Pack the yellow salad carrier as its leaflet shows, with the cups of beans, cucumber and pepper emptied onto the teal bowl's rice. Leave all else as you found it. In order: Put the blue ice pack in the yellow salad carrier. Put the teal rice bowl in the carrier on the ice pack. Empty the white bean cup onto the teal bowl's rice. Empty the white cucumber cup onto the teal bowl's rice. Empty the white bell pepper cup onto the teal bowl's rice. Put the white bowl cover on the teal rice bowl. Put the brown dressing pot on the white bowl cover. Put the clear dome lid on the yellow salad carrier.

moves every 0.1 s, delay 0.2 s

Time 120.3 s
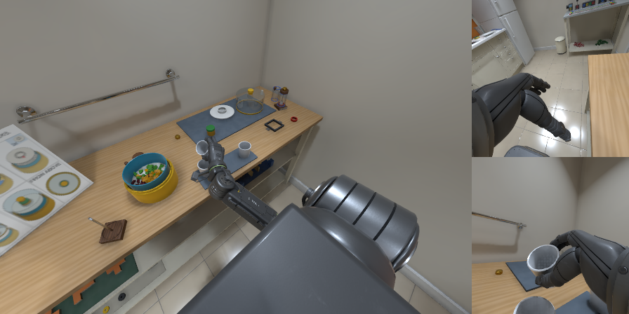C548 R473612360447552567532439573050t512507605i520570605m506569605r491536547l482535543e551626276 L385608226461591515524495597081t513510603i518411604m503410605r489410602l476412586e393508203 E460549

R530511508480510519500e505500495
R530513507481510520500e510498500
R530513507481509520500e513497503
R527516507482509518500e509498499
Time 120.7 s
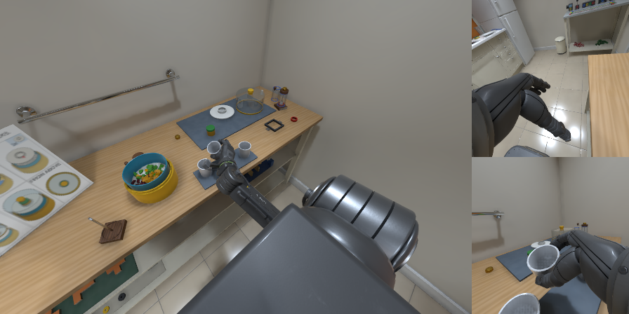C548 R483617363441554560552469579050t512507605i520570605m506569605r491536547l482535543e553626274 L385608226461591515524495597081t513510603i518411604m503410605r489410602l476412586e393508203 E460549

R524519506485508515500
R517523504489506511500
R511525502493504507500
R506523501
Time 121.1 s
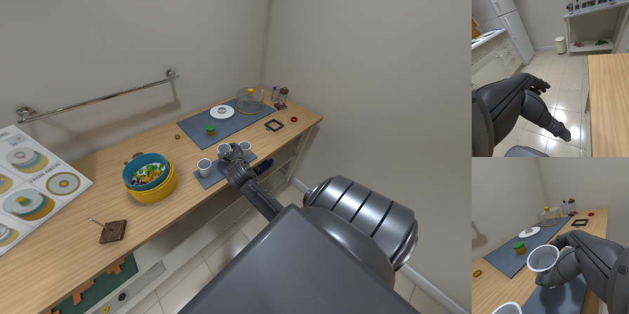C548 R491624365436553555563496577050t512507605i520570605m506569605r491536547l482535543e555625272 L385608226461591515524495597081t513510603i518411604m503410605r489410602l476412586e393508203 E460549

R503520500t502517498i499491499m500491498
R502513500t500506500i500497500m500497500
R501507499t500499500i500501500m500501500
R501503499t500499500i500502500
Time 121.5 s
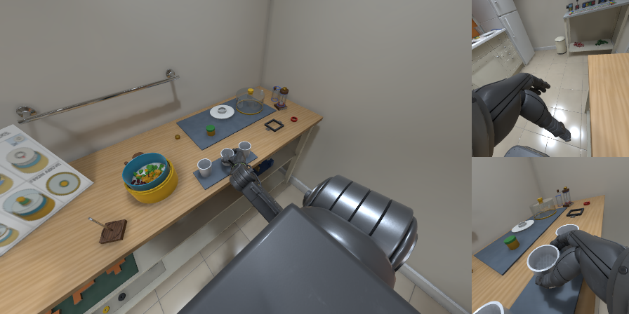C548 R492631365435553555565500576051t512506605i520570605m506570605r491536547l482535543e555625269 L385608226461591515524495597081t513510603i518411604m503410605r489410602l476412586e393508203 E460549

Rt500499500i500502500m500502500
Rt500498500i500502500m500502500
Rt500495500i500505500m500507500r500499501l500499501
Rt500494500i500507500m500508500r500498503
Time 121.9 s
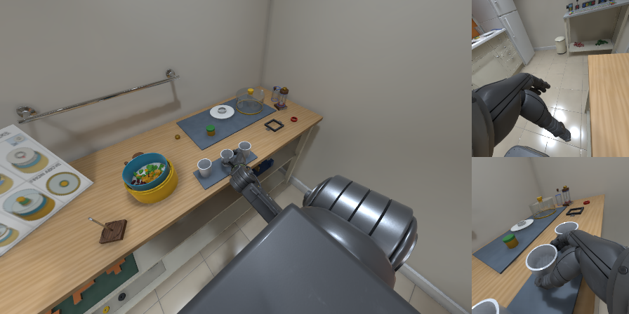C548 R492632365435553555565499576056t512504605i520573605m506572606r491536547l482535543e555625269 L385608226461591515524495597081t513510603i518411604m503410605r489410602l476412586e393508203 E460549

Rt500496500r500499505l500498504
Rl500499503
Rr500500502l501499505
Rr500500502
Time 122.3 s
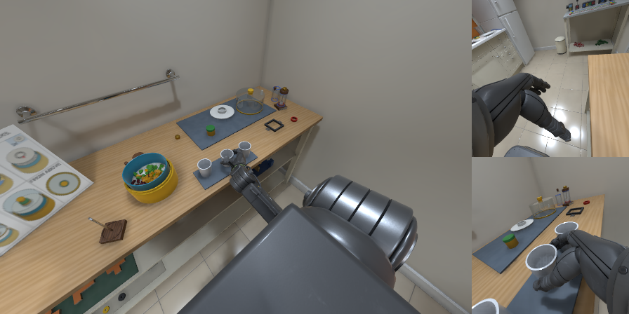C548 R492632365435553555565499576068t512499605i520580605m506580606r492534551l481533546e555625269 L385608226461591515524495597081t513510603i518411604m503410605r489410602l476412586e393508203 E460549

hold
R502497499r500500502
R504493497r500500502l500500501
R507486494e509498502
R510479494t500498500i500502500m500502500
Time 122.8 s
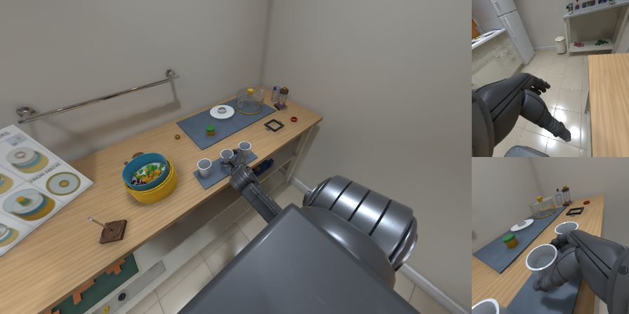C548 R492631365435553555565499576068t512499605i520580605m506580606r492534554l482533549e556625268 L385608226461591515524495597081t513510603i518411604m503410605r489410602l476412586e393508203 E460549

R513472499500499499500r500500501
R515470508501499497500
R517472523501498494500
R517478537502498492500e512490542
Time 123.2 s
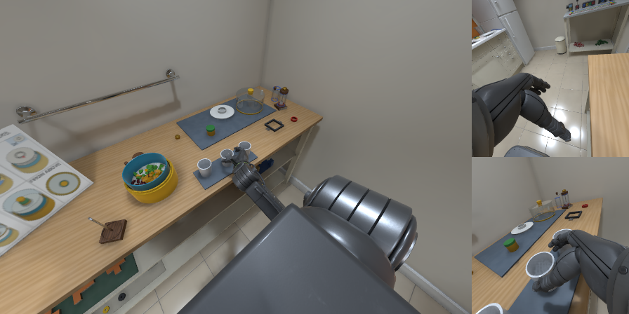C548 R496624364436554555564499577072t512497605i520582605m506581606r492534555l482533550e560624271 L385608226461591515524495597081t513510603i518411604m503410605r489410602l476412586e393508203 E460549

R518486549501497489500e512486550
R519492555500497487500e511482552
R520496558498497486500e508479553
R520497559496498485500e505475553
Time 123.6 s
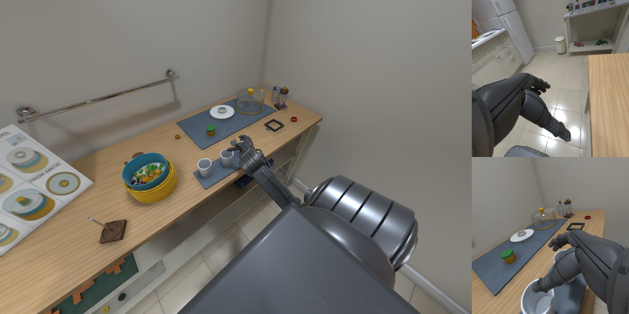C548 R502617377440559553561491579072t512497605i520582605m506582606r492534555l482533550e564620287 L385608226461591515524495597081t513510603i518411604m503410605r489410602l476412586e393508203 E460549

R520498560494498484500
R519498560492498484500
R518499556490497485500
R516499549490498487500
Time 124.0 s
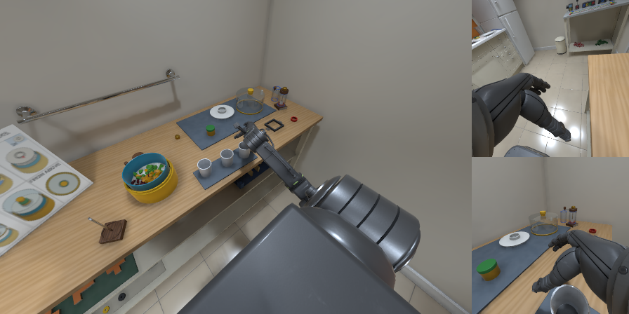C548 R509617398450572548556485581072t512497605i520582605m506582606r492534555l482533550e565611305 L385608226461591515524495597081t513510603i518411604m503410605r489410602l476412586e393508203 E460549

R513499535492498490500
R509499523495499493500
R504499511
R502499504499500498500
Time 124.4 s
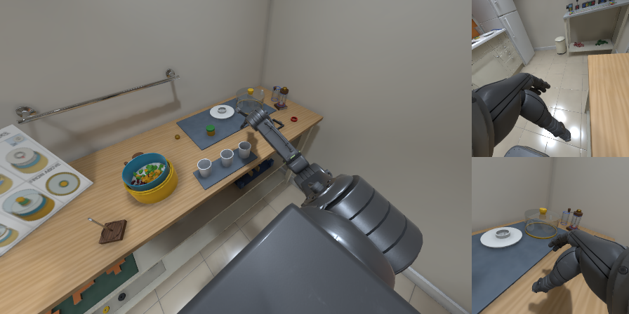C548 R514617414461584538552486584072t512497605i520582605m506582606r492534555l482533550e561602317 L385608226461591515524495597081t513510603i518411604m503410605r489410602l476412586e393508203 E460549

hold
hold
hold
hold
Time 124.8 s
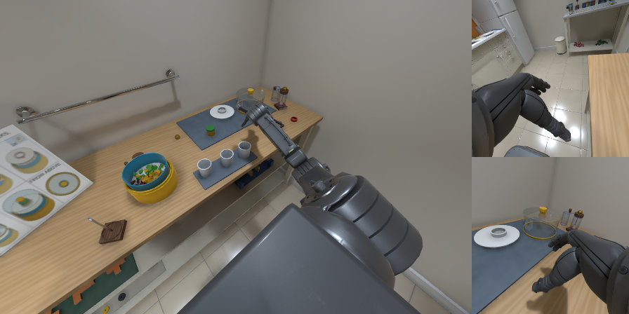C548 R515618416463585537551486585072t512497605i520582605m506582606r492534555l482533550e561601318 L385608226461591515524495597081t513510603i518411604m503410605r489410602l476412586e393508203 E460549

hold
R499500498
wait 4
B499496503
B499488509
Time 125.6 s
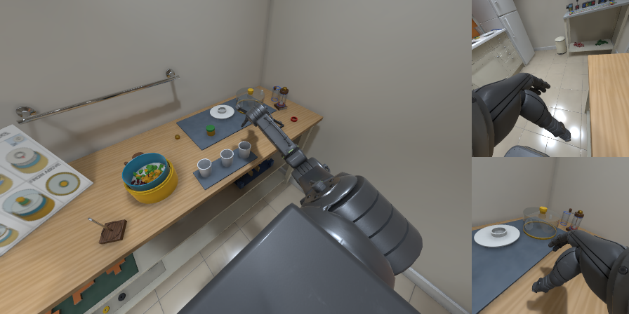C548 R515618416463585537551486585072t512497605i520582605m506582606r492534555l482533550e560602318 L385608226461591515524495597081t513510603i518411604m503410605r489410602l476412586e393508203 E460549

B498479516
B497470522
B496462528
B495455533
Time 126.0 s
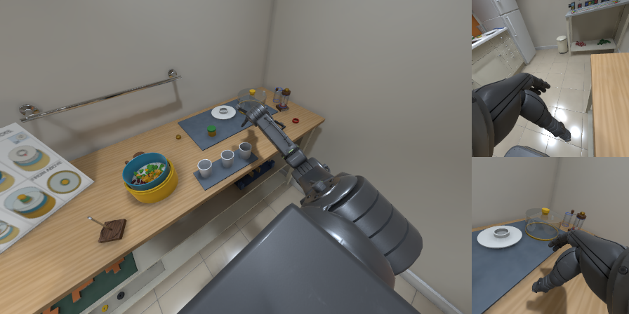C548 R515617416463585537551486585072t512497605i520582605m506582606r492534555l482533550e562602320 L385608226461591515524494597081t513510603i518411604m503410605r489410602l476412586e396508203 E460549

B495449538
B495443542
B495438545
B494435548
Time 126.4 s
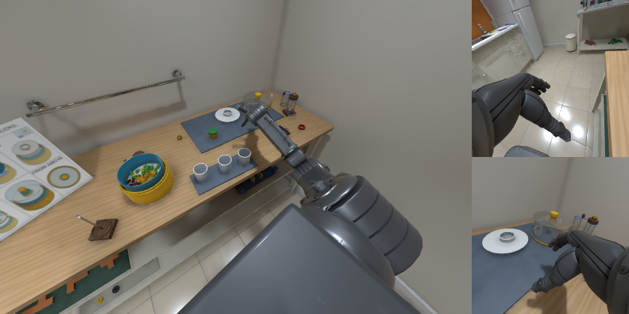C548 R515617416463585537551486585072t512497605i520582605m506582606r492534555l482533550e562602322 L385608226461591515524494597081t513510603i518411604m503410605r489410602l476412586e396508203 E460549

B494433550
B494432550
B494432550
B494433549
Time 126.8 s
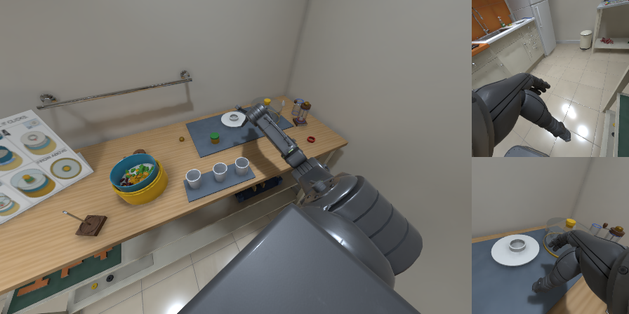C548 R515618416463585537551486585072t512497605i520582605m506582606r492534555l482533550e560602319 L385608226461591515524495597081t513510603i518411604m503410605r489410602l476412586e393508203 E460549

B495436548
B495439545
B495444541
B495450537
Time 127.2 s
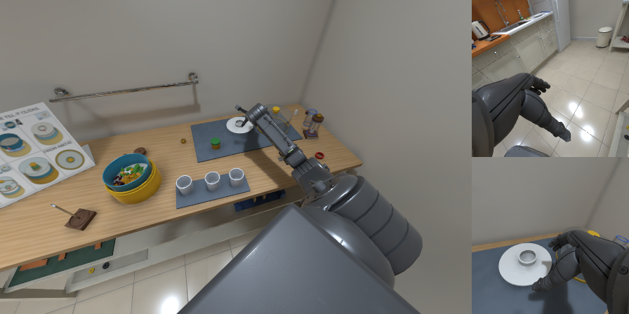C548 R514618416463585537551486585072t512497605i520582605m506582606r492534555l482533550e560602318 L385608226461591515524495597081t513510603i518411604m503410605r489410602l476412586e392508203 E460549

B496457532
B496464527
B497471521
B498480515
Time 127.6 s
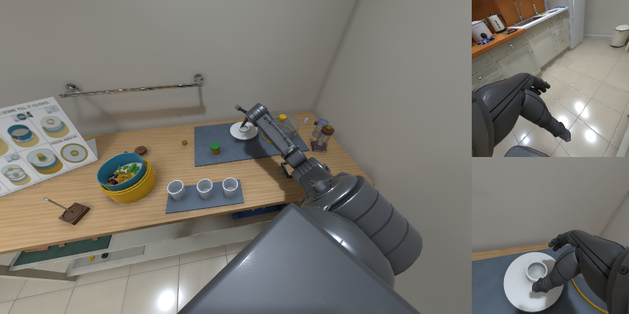C548 R514618416463585537551486585072t512497605i520582605m506582606r492534555l482533550e560602319 L385608225461591515524495597081t513510603i518411604m503410605r489410602l476412586e394508202 E460549

B499489508
hold
hold
hold
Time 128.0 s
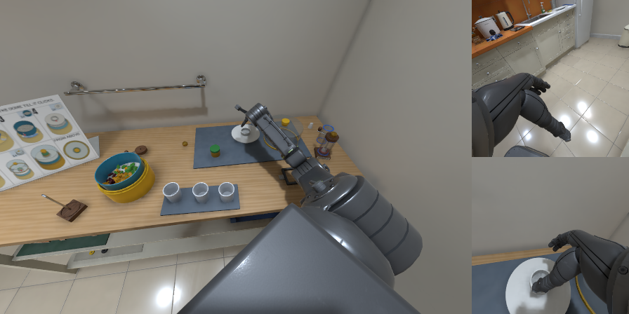C549 R514618416463585536551486585072t512497605i520582605m506582606r492534555l482533550e560602318 L384608225461591515524495597081t513510603i518411604m503410605r489410602l476412586e392508202 E460549

hold
hold
hold
hold
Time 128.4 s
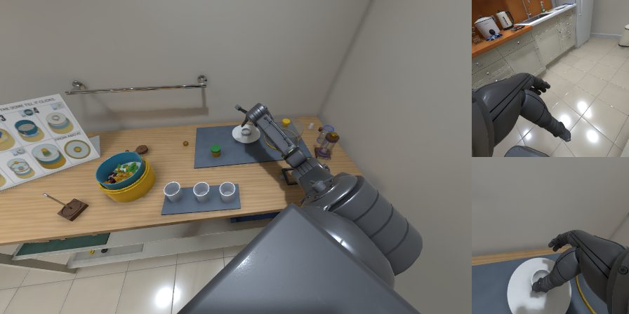C548 R515618416463585537551486585072t512497605i520582605m506582606r492534555l482533550e561602318 L385608226461591515524495597081t513510603i518411604m503410605r489410602l476412586e393508203 E460549

hold
R501503499498500500500
R503508500495500499500
R506515500491501499500
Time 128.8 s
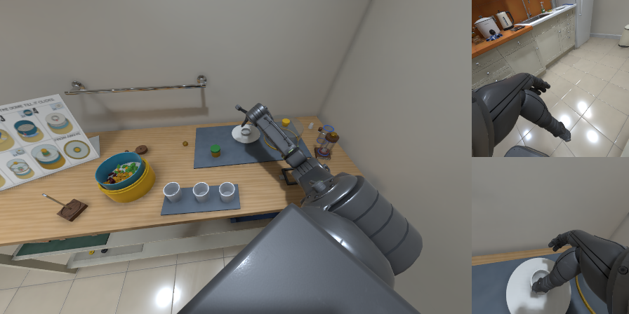C548 R515618416463585537551486585072t512497605i520582605m506582606r492534555l482533550e560602318 L385608226461591515524495597081t513510603i518411604m503410605r489410602l476412586e393508203 E460549

R507520501488501498500
R507519500489501498500
R505515500491501499500
R503509499
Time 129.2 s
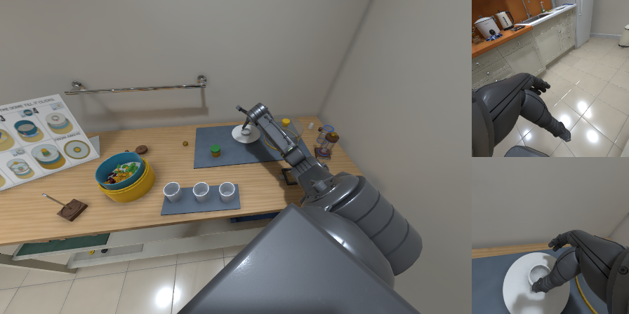C548 R517624416464589527552495585072t512497605i520582605m506582606r492534555l482533550e558600320 L385608226461591515524495597081t513510603i518411604m503410605r489410602l476412586e393508203 E460549

R501503499497500500500
hold
hold
hold
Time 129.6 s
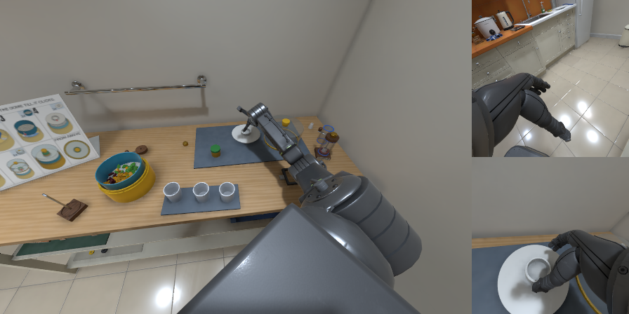C548 R518627416465591521552500585072t512497605i520582605m506582606r492534555l482533550e558600321 L385608226461591515524495597081t513510603i518411604m503410605r489410602l476412586e393508203 E460549

R499502499
R498507500t500502500i500497500m499498500
R497514500t500505500i500495500m499496500
R496519501i500495500m500496500
R496520501t500504500i500495500m500495500
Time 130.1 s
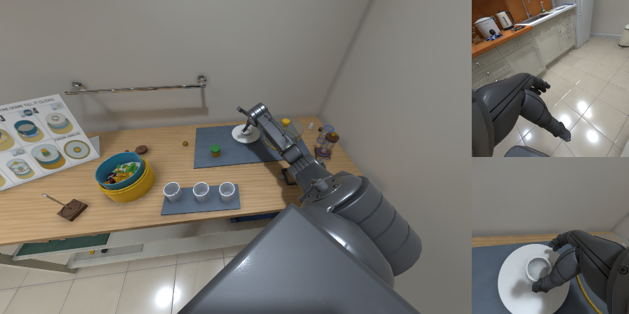C548 R517629417465591521552500585070t512498605i520580605m505581606r492534555l482533550e557600321 L385608226461591515524495597081t513510603i518411604m503410605r489410602l476412586e393508203 E460549

R497518501t500504500i500495500m500495500
R497513500t500504500i500495500m500495500
R498508500t500504500i500495500m500495500
R499503500501501499500t500504500i500499500m500495500
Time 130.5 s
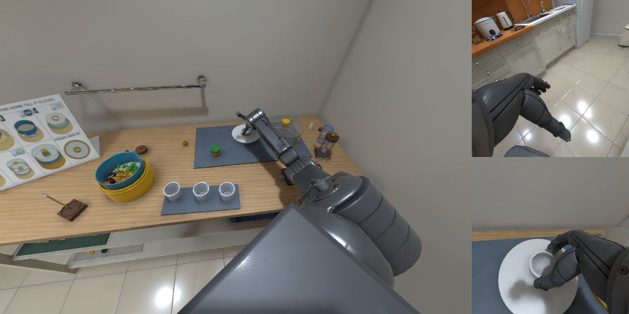C548 R516636417465591521552500585058t513503605i520573605m505574606r492534555l482533550e554602320 L385608226461591515524495597081t513510603i518411604m503410605r489410602l476412586e393508203 E460549

R500500499t500504500m500495500
Rt500499500i500501500m500498500
Rt501509500i499494500m500496499r500500499l500500499
Rt501520498i499489499m500490498r500500497l500500498
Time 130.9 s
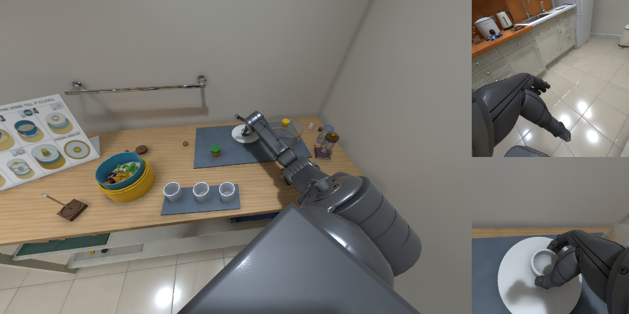C548 R515637418466591522553499585053t512506605i520572605m505571606r492534555l482533550e553602320 L385608226461591515524495597081t513510603i518411604m503410605r489410602l476412586e393508203 E460549

Rt502528495i499485499m500486497l501500498
Rr500500498l501500498
Rt502528495i499485499m499485497r500500498l501501498
Ri499484498r500500498
Rr500500498l500500498
R500498499
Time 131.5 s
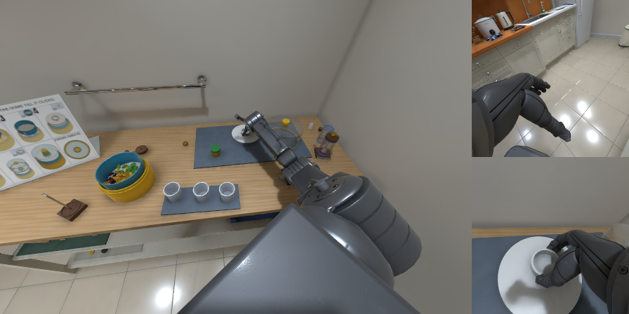C548 R515637418466591522553499585049t512508605i521570605m505570605r492534551l482534546e553602320 L385608226461591515524495597081t513510603i518411604m503410605r489410602l476412586e393508203 E460549

R500495499i498485498r500500498l500500498
R498490497501499501500
R494485495502498501500
R487480490505496501500r500501498l500501499
R480477485508494501500
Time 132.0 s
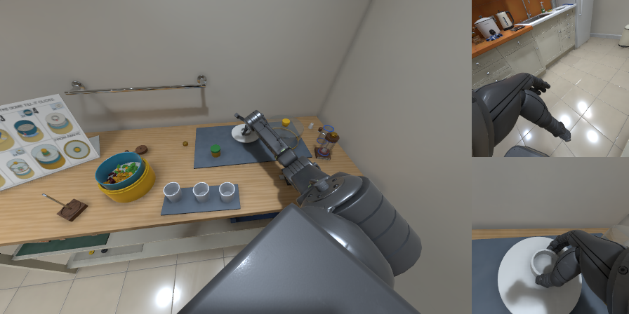C548 R515635417465591522552499585049t512508605i520570605m505569605r492534549l482534544e554602320 L385608225461591515524495597081t513510603i518411604m503410605r489410602l476412586e393508203 E460549

R471475479511491502500e508506491
R464473475513489503500e507508489
R457473471514487503500e504509488
R453474468514486504500r499501499l500501499e500511488
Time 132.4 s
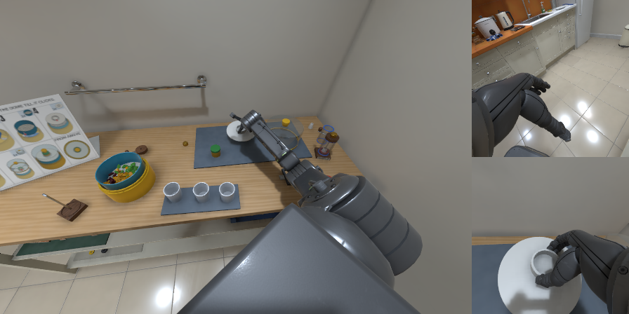C548 R505626411461587530544489589049t512508605i520570605m504569605r492535548l482535544e557605317 L385608226461591515524495597081t513510603i518411604m503410605r489410602l476412586e393508203 E460549

R450476466513485504500e496511489
R448479465512485504500e492511491
R448481465511485504500e489510492
R447484465510485504500e487509494
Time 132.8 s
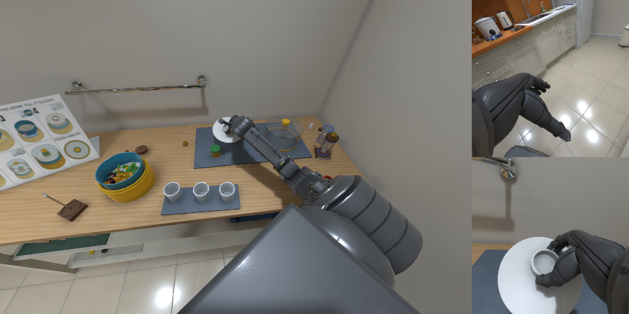C548 R488618400452580536529476593049t512508605i520570605m504569605r491536547l482536543e556608313 L385608226461591515524495597081t513510603i518411604m503410605r489410602l476412586e393508203 E460549

R447487466509484503500
R446489466507484503500
R446490466505484502500
R445490465503484501500
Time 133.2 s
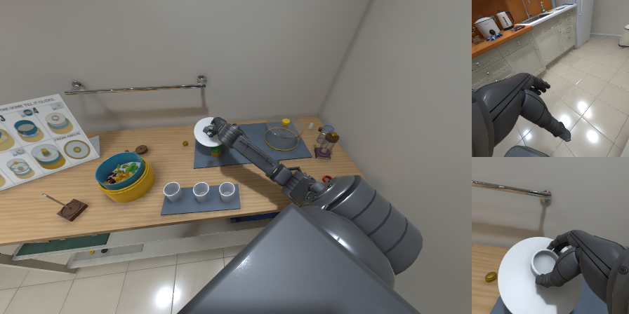C548 R468613388443575535513466593049t512508605i520570605m504569605r491536547l481536543e551611311 L385608226461591515524495597081t513510603i518411604m503410605r489410602l476412586e393508203 E460549

R445490465502484500500e475499506
R445489466501484499500t501528494m501486497r500501500
R446489466499484498500
R446490466497484497500
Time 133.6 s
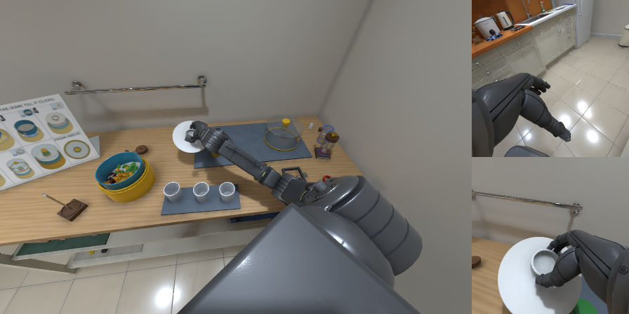C548 R446609375437574524492463593049t512507605i520570605m505569605r491536547l481536543e542612312 L385608226461591515524495597081t513510603i518411604m503410605r489410602l476412586e393508203 E460549

R445490466496484495500
R445489466496484494500
R445490467495484492500e456480512
R445491467494484491500e453476511
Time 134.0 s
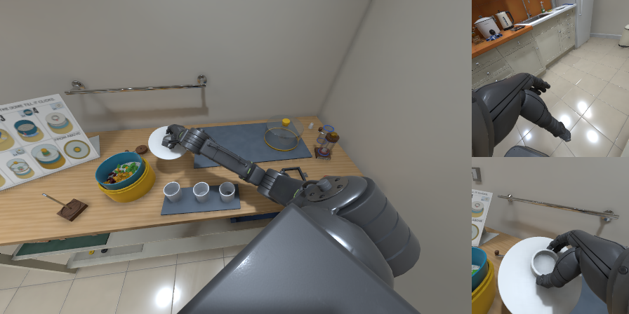C548 R429606364438578511475467591049t511507604i520570605m506570605r491536547l482536543e529609315 L385608226461591515524495597081t513510603i518411604m503410605r489410602l476412586e393508203 E460549

R445492468493484489500
R445494467492484487500e448467509
R448497469492485486500e449461509
R452500472492487487500e451461503
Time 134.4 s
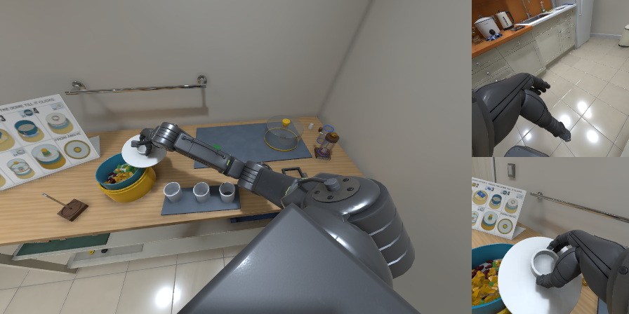C548 R409605352448585493455479587049t511507604i520570605m506570605r491536547l482536543e512600318 L385608226461591515524495597081t513510603i518411604m503410605r489410602l476412586e393508203 E460549

R460502477493489488500t504529495m499486497
R468503481494491490500
R478504486496493492500
R486504490497495495500
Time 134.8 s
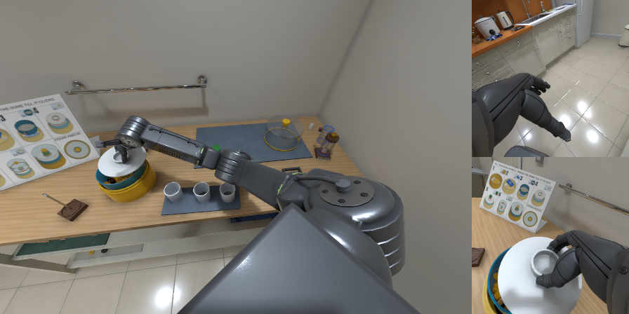C548 R394606343463591479440494580049t512507604i520570605m505569605r491536547l482536543e496588318 L385608225461591515524495597081t513510603i518411604m503410605r489410602l476412586e393508203 E460549

R494503495
R498501498
R501501500
hold
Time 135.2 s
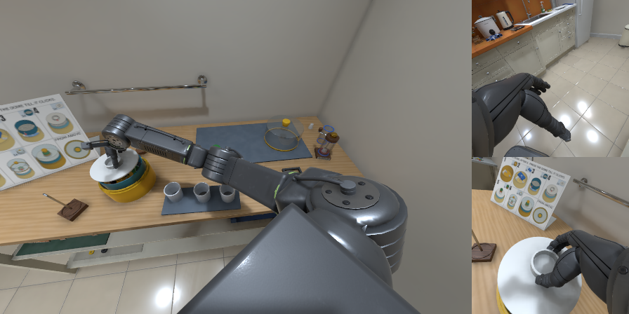C548 R390607340469592475437499577049t513507604i520570605m505569605r491536547l482536543e491585316 L385608225461591515524495597081t513510603i518411604m503410605r489410602l476412586e393508203 E460549

hold
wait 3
R503498500
R504498501t501529494
hold
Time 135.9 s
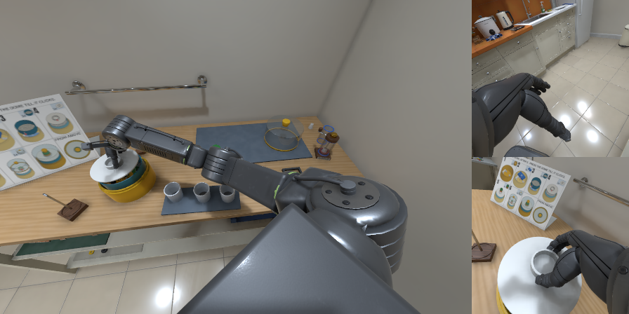C548 R390608340468592475437499577049t513507604i520570605m505569605r491536547l482536543e491585316 L385608225461591515524494597081t513510603i518411604m503410605r489410602l476412586e393508203 E460549

hold
hold
R502501500
R502502501
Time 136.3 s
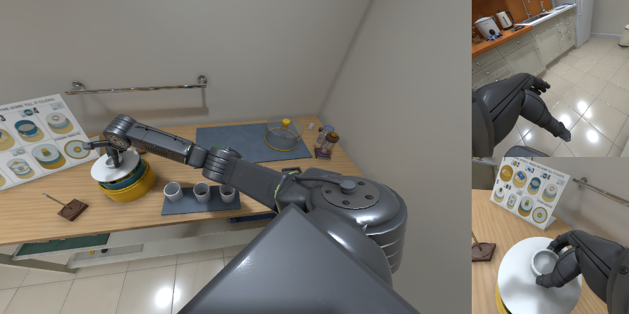C548 R390608340468592475437499577049t512507604i520570605m505569605r491536547l482536543e492585316 L385608225461591515524495597081t513510603i518411604m503410605r489410602l476412586e393508203 E460549

R502505502
R502508502
R502510502
R502510501t502522497i499489499m500490498
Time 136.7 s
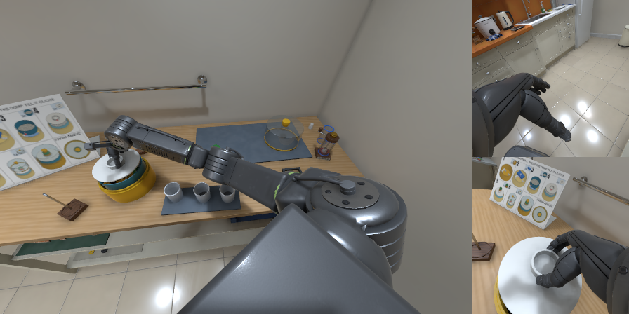C548 R391610341468592475437499577049t512508604i520570605m505569605r491536547l482536543e492586316 L385608225461591515524494597081t513510603i518411604m503410605r489410602l476412586e393508203 E460549

R501508500t501507500i500496500m500496500
R502506500t500499500i500501500m500501500
Rt500499500
Rt500499500i500502500m500502500
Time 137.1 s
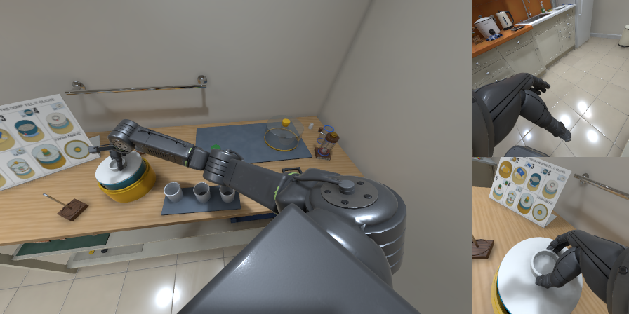C548 R390613341468592475437499577052t512506604i520570605m505570605r491536547l482536543e492587315 L385608226461591515524494597081t513510603i518411604m503410605r489410602l476412586e393508203 E460549

Rt500499500i500503500m500503500
Rt500495500i500506500m500506500r500499501l500499501
Rt500492500i500509500m500512500l501498504
Rt501494500i500506500m500513500r500498505l500499503
Rt501498500m500511500r500499503l501499504
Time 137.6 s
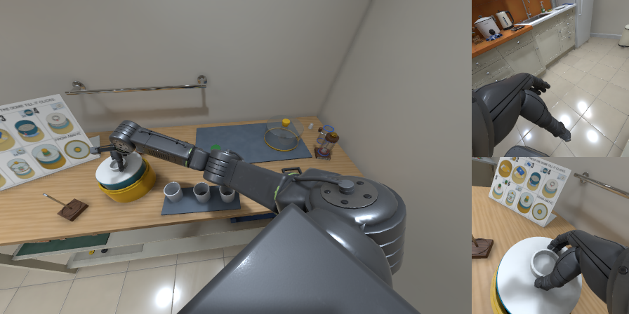C548 R391613342468592475437499577064t512500605i520578606m505576605r491535548l482534544e492587316 L385608226461591515524494597081t513510603i518411604m503410605r489410602l476412586e393508203 E460549

Rm500507500r500498503l500499503
Rr500499504l501499503
R501499499m500501500r500500504
R501496500m499499500
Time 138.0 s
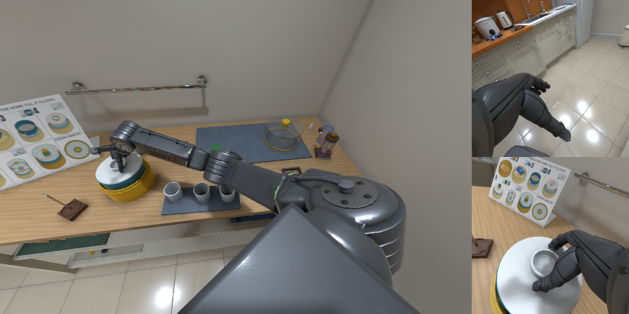C548 R391613342468592475437499577073t513498604i520580605m506586605r491533552l482533548e492587315 L385608226461591515524495597081t513510603i518411604m503410605r489410602l476412586e393508203 E460549

R503492500t500503500i500498500l500500501
R507486502501502501500t500504500i500497500m500495500
R514482505501504503500t500503500m500495500
R525483509502507508500m500494500
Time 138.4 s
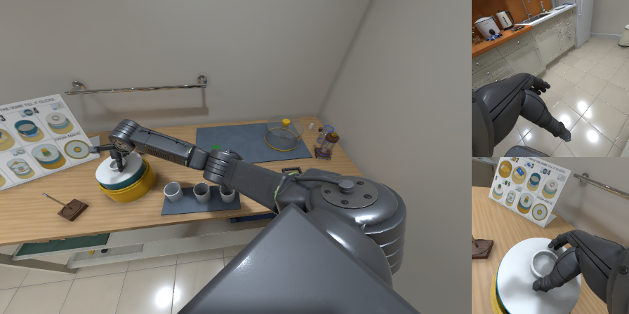C548 R391611342468592476437499578068t513500605i520579605m505584605r491534555l482533550e493587316 L385608225461591515524495597081t513510603i518411604m503410605r489410602l476412586e393508203 E460549

R537487513503511512500t500501500m500499500e541524513
R548495517504515516500t500506500i500497500m500498500l500500499e555531512
R556501519504517518500t499500500i500499500m500497500l501500500
R560506520503519518500t500498500
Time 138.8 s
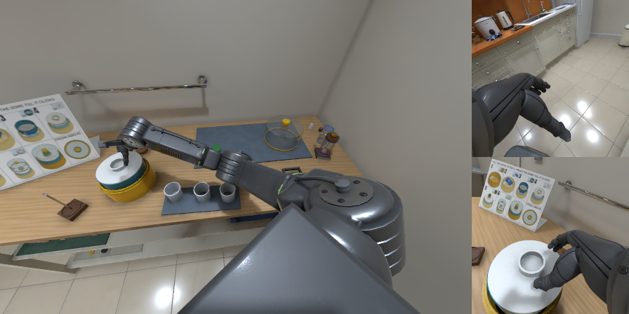C548 R402606346454588484448489585063t513503605i520577605m505580605r491534555l482533550e505594320 L385608225461591515524494597081t513510603i518411604m503410605r489410602l476412586e393508203 E460549

R561508520502520517500t500497500i500501500
R561510521501520516500
R561511521501520514500
R561512521500520512500e549522480
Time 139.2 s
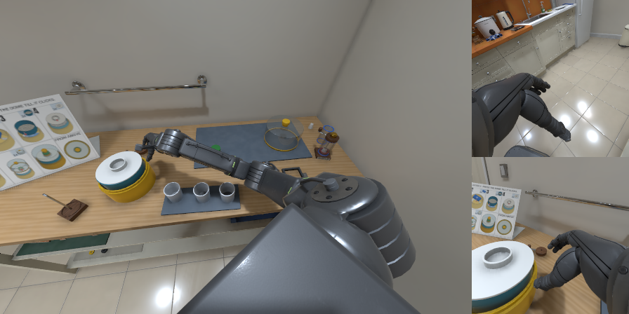C548 R421608354435576499473478593062t513502605i520577605m505577605r491534555l483533550e526607317 L385608225461591515524494597081t513510603i518411604m503410605r489410602l476412586e393508203 E460549

R560513521498520511500e545517480
R560514522497520510500
R559515522496520508500
R559517522494520506500
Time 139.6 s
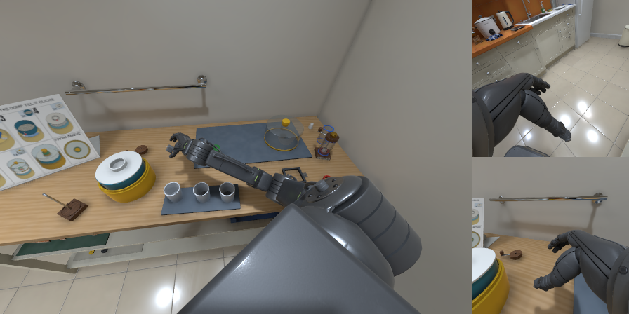C548 R445613363426565516502478597062t513502605i520577605m505577605r491534555l483533550e543613310 L385608226461591515524495597081t513510603i518411604m503410605r489410602l476412586e393508203 E460549

R558517522493520505500
R558518522491520504500e526504484
R557518521490520503500e523502487
R552518520490519502500e519500490
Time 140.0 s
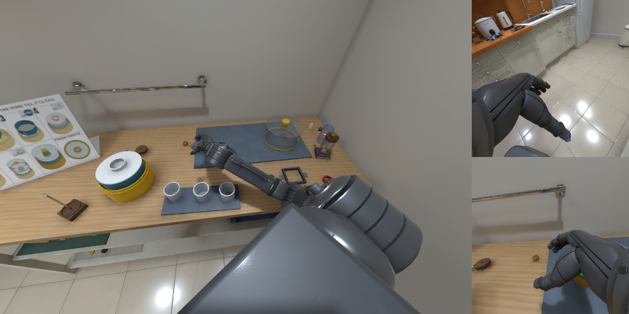C548 R462618370427563527523486596062t513502605i520577605m505577605r491534555l483533550e554616303 L385608226461591515524495597081t513510603i518411604m503410605r489410602l476412586e393508203 E460549

R546517517490517501500
R534513513492513501500
R523509508494508500500
R512505504497504500500
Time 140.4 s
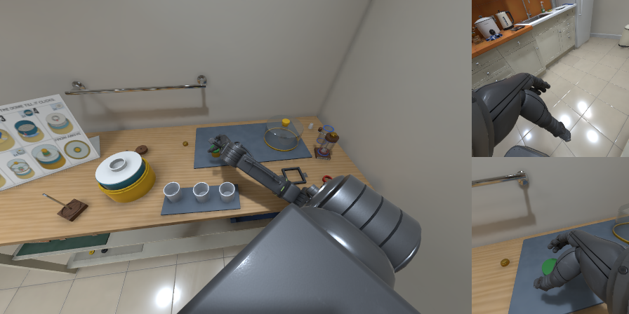C548 R479624377432565534543498590062t513502605i520577605m505577605r491534555l483533550e559616299 L385608226461591515524495597081t513510603i518411604m503410605r489410602l476412586e393508203 E460549

hold
R502500500500501500500
hold
hold
